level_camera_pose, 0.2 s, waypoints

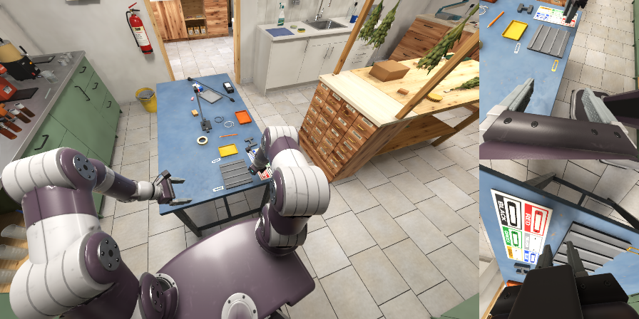R 85 772 498, -10 96 28, -67 14 -73, 30. L -247 663 319, 58 73 36, 45 8 -89, 94. Camera 846, 0 80 60, 100 0 0
R521693374490596528433514427030 L438666330558573536545508411094

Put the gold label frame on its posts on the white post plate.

R509693370487597522457514411030 L438666330558573536545509411094
